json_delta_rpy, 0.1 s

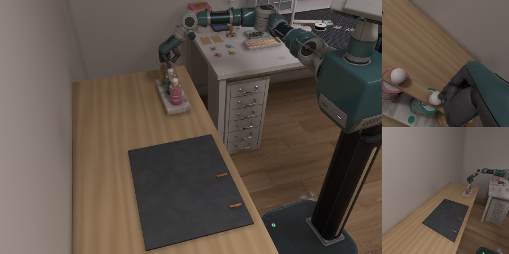R 472 -612 171, 0 1 -100, 100 -7 0, 0, tips 21 44 80, 18 45 123, 6 44 74, -10 40 66, -22 39 60. Base. Camera 825 700 948, -25 -72 -64, -94 34 -3

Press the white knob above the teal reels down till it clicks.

{"arm": {"position": {"x": 0.0, "y": -0.4, "z": 6.9}}}
